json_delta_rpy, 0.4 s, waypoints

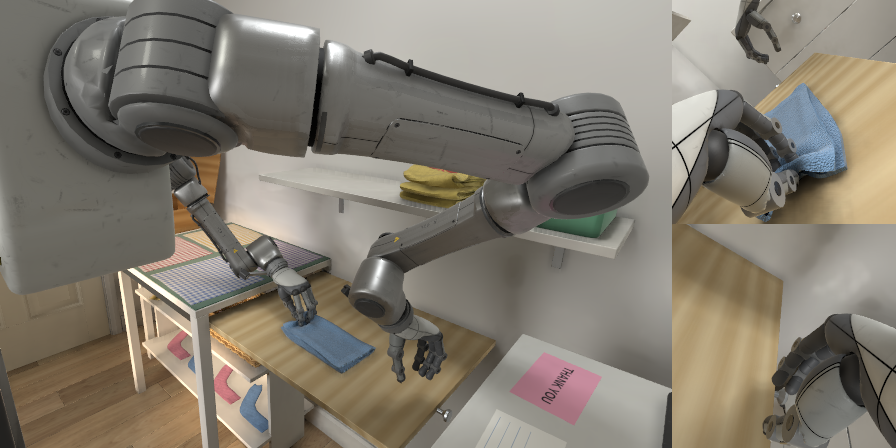R 497 -237 817, 0 0 -100, 97 -26 0, 30, tips 15 27 135, 25 74 135, 6 74 135, -12 74 132. L 552 144 742, 7 -36 -93, 4 93 -36, 0, tips 18 -47 130, 28 -62 134, 6 -64 135, -12 -60 132. Base. Camera -69 -563 1299, 70 66 -29, 69 -72 2

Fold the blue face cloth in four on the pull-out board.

{"right": {"position": {"x": 0.0, "y": 0.1, "z": 0.0}, "thumb": {"thumb_x": 0.1, "thumb_y": -0.4, "thumb_z": -0.5}, "index": {"index_x": 0.1, "index_y": 0.4, "index_z": -0.4}, "middle": {"middle_x": 0.0, "middle_y": 0.1, "middle_z": 0.0}, "ring": {"ring_x": 0.0, "ring_y": 0.1, "ring_z": 0.0}}, "left": {"position": {"x": -0.9, "y": 0.3, "z": 0.2}, "rotation": {"roll": 0.4, "pitch": -0.2, "yaw": 0.1}, "thumb": {"thumb_x": 3.0, "thumb_y": -29.5, "thumb_z": -15.6}, "index": {"index_x": -6.2, "index_y": 21.1, "index_z": -8.9}, "middle": {"middle_x": 0.2, "middle_y": 12.6, "middle_z": -5.4}, "ring": {"ring_x": 0.0, "ring_y": 2.3, "ring_z": 0.0}}}
